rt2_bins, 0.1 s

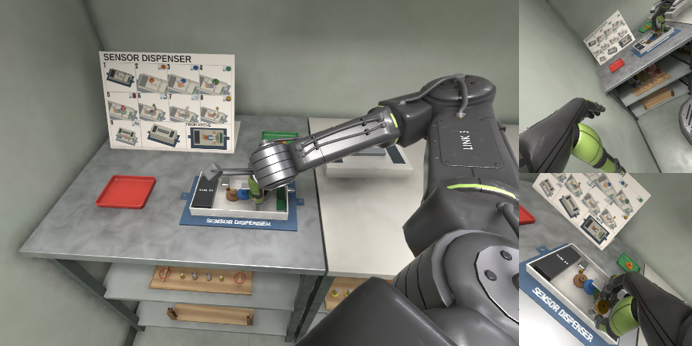R 410 -276 877, 1 2 -100, 85 -52 0, 29, tips 15 24 124, 23 69 125, 6 68 125, -10 40 66, -21 39 60. L 267 415 1075, 0 0 -100, -85 53 0, 96, tips 15 12 123, 21 -106 124, 4 -106 125, -13 -107 122, -28 -104 102. Base. Head -36 45. Camera 86 -46 1351, 57 -41 -71, -59 -81 0

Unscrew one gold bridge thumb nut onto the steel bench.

0 128 128 128 128 128 88 174 128 128 128 128 128 128 128 128 128 128 128 128 128 128 128 128 128 128 128 128 128 0 128 128 128 128 128 128 128 128 128 128 128 128 128 128 128 128 128 128 128 128
